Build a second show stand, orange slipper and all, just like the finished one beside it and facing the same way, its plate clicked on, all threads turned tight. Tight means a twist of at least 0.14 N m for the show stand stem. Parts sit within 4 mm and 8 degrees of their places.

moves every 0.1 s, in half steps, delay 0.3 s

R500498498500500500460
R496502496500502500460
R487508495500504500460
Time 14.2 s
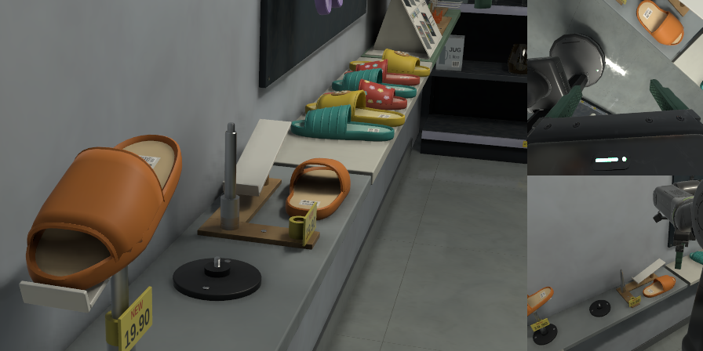C518 R564535546500600500458500591110e619456475

R469518492500510500500
R450528490500518500460
R432538486500524500480
R416546484500528500500
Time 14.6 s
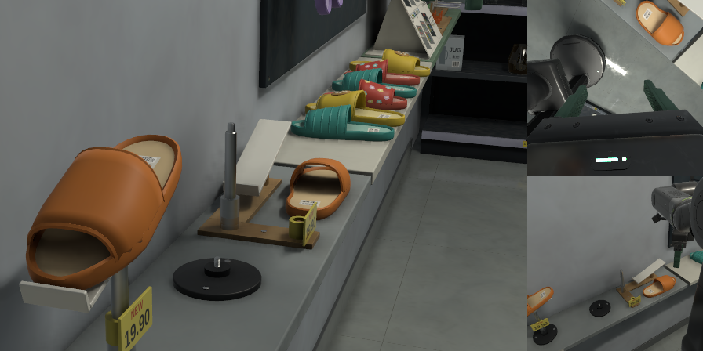C518 R562536546500600500460500592080e619456475

R407552481500530502500
R403554481500532502500
R405554481500532502500
R405554483500532502500
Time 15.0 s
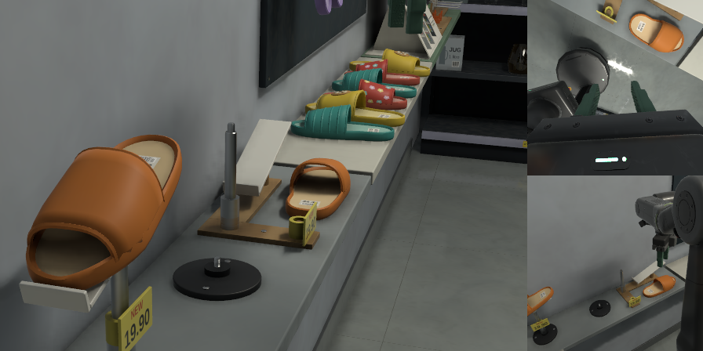C518 R546545543501600500479501598050e609458480

R405552481500532502500
R405552481500532500500
R416548484500530500500
R430540488500524502500
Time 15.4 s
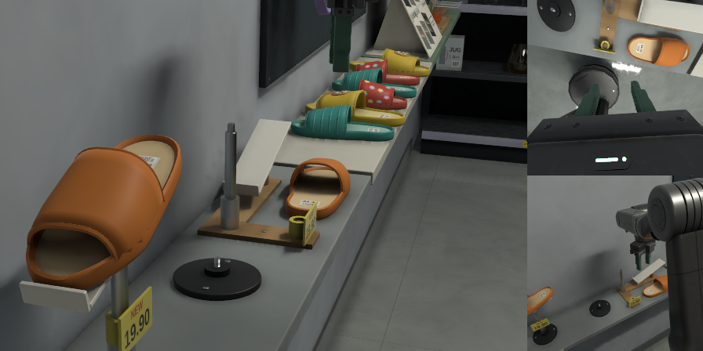C518 R524558540500600500504500600050e593464485

R450528490500518502500
R469516494500510502500
R486506498500504502500
R498502498500502502500
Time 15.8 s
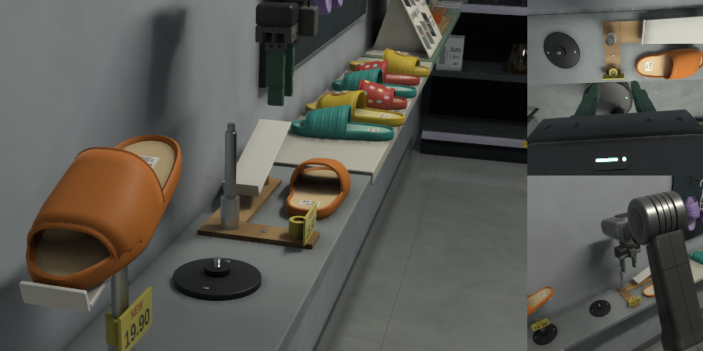C518 R507567537501600500523500597050e577472488

hold
hold
hold
R502498500
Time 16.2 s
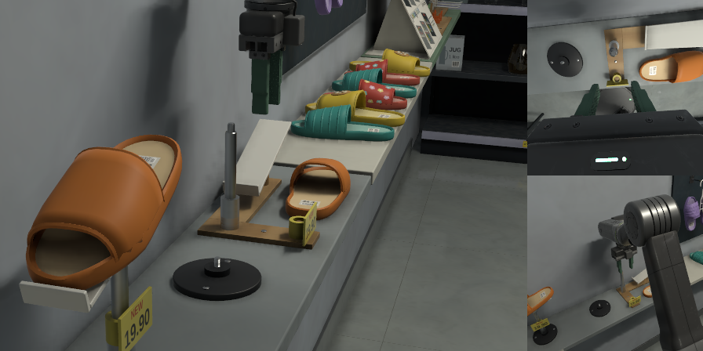C518 R503570536500600500528500596050e573474489

R502496500
hold
R504496500
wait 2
R502500498
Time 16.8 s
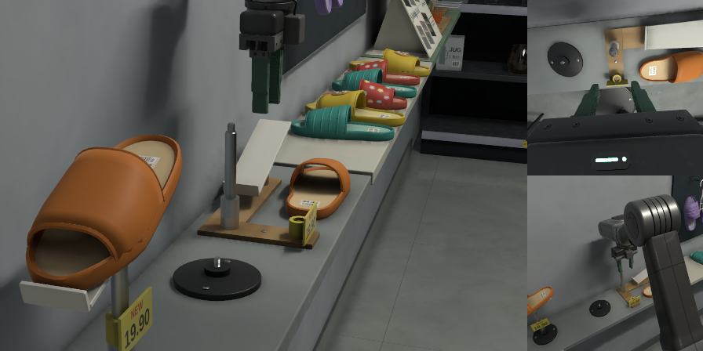C518 R503570536500600500528500596050e574474489

R496508500
R490518501
R480536504
R473554507
R467564510
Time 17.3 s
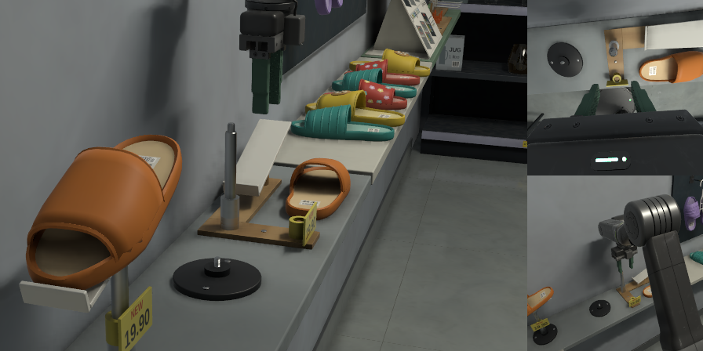C518 R503570537500600500528500596050e573475489

R465562510
R473550507
R480536504
R490520501
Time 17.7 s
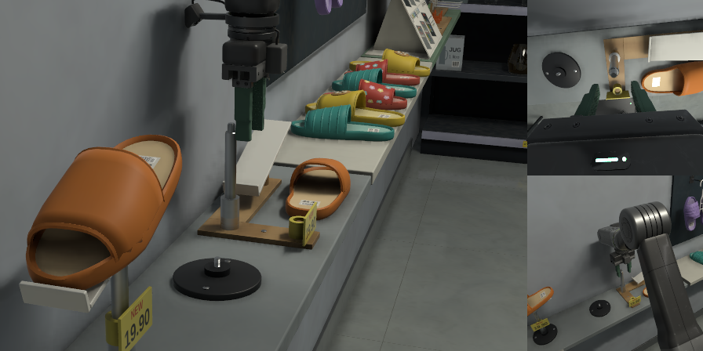C518 R496581538500600500528500596050e565481492

R496510500
R500502500
hold
R502498500
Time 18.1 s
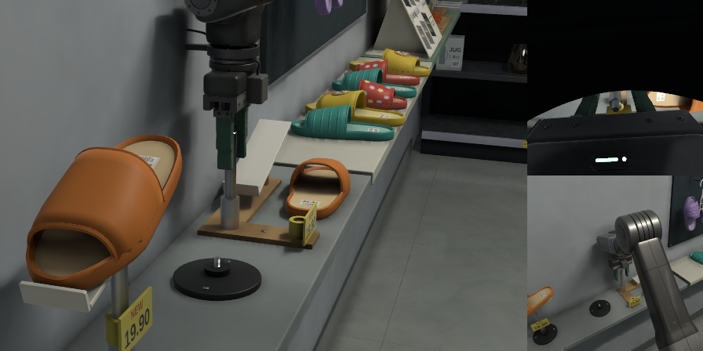C518 R492590540500600500528500596050e559487494

R502498500500500500460
R502498500500500500460
R502498500500500500460
hold
R504498498500500500460
hold
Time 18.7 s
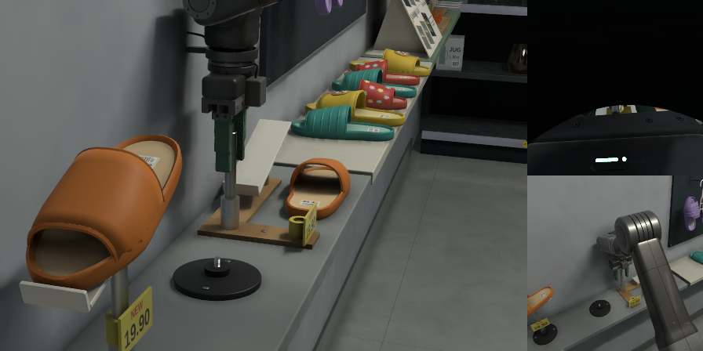C518 R491591540500600500528500596049e559488494

R502498500
hold
hold
hold
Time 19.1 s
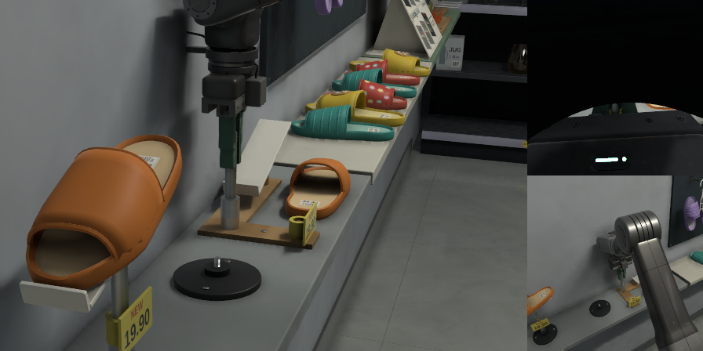C518 R491591540500600500528500596015e559488494

R502486498
R504472498
R503458494500496502500
R505454487500490500500
R507466471500478500500
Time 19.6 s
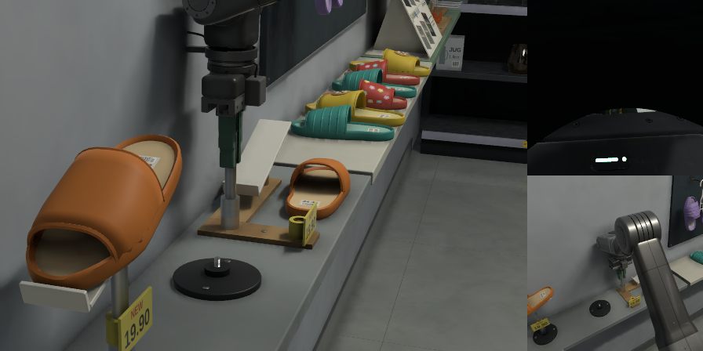C518 R491590540500600500528500596015e559488494

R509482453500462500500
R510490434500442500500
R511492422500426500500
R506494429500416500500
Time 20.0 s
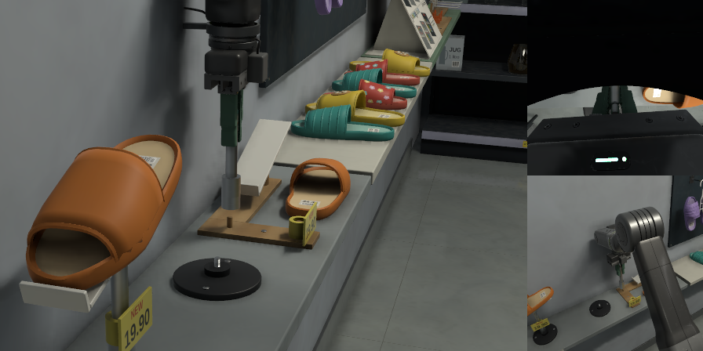C518 R491582537500600500519500598015e562484491

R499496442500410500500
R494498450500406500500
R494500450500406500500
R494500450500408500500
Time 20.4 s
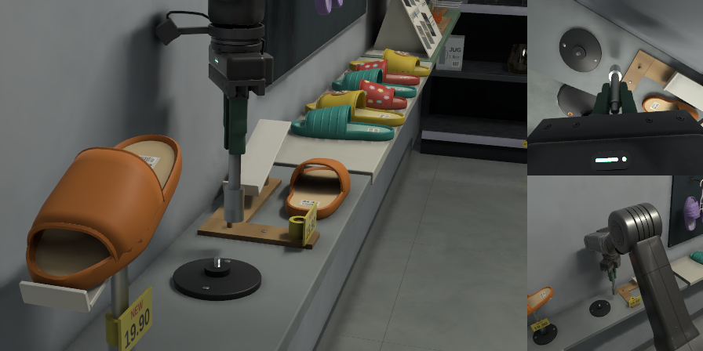C518 R493581521500600500465500594015e565479483

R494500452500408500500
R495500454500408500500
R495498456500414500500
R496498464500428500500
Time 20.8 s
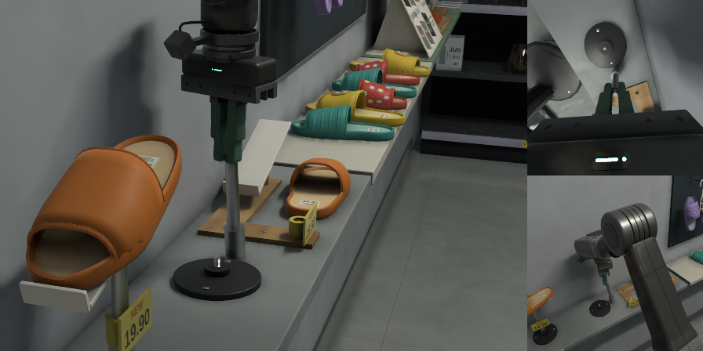C518 R491581512500600500417500555009e566478478

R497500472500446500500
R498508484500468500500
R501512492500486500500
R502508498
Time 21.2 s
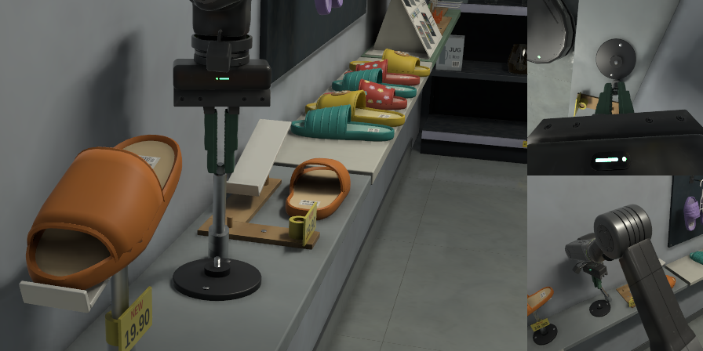C518 R489581501500600501401500485009e565477474

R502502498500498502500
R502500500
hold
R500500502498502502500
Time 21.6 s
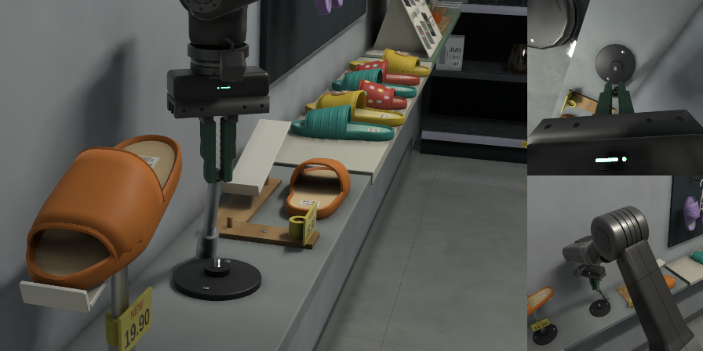C518 R488583499501600501405501470009e564478473

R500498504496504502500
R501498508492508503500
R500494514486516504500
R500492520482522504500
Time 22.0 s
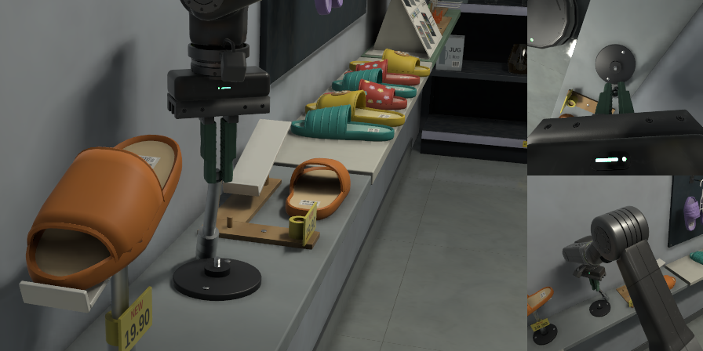C518 R488583499500600501405500470009e564478473

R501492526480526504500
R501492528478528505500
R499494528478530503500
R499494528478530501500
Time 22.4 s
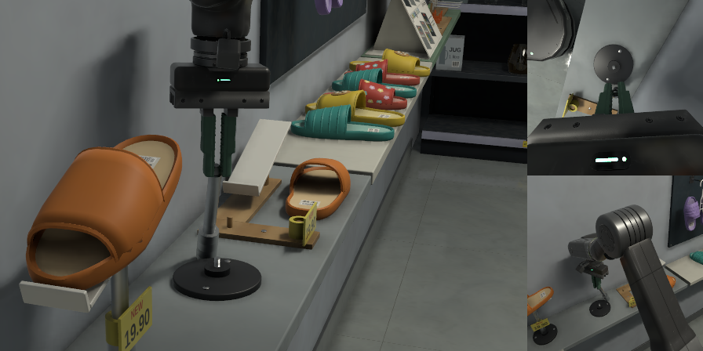C518 R488582502498600491402496480009e565478477

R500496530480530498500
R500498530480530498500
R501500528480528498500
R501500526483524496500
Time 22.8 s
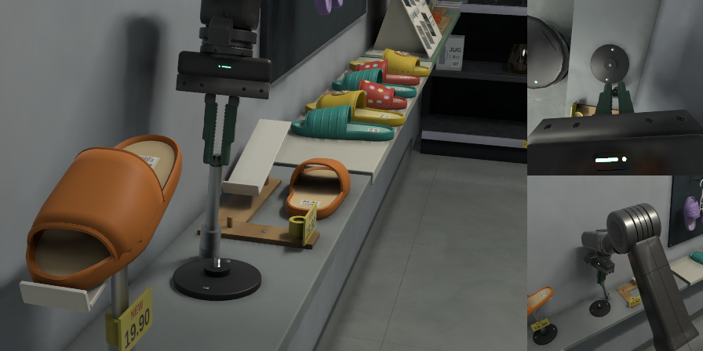C518 R487580508492597475400492503009e565479484

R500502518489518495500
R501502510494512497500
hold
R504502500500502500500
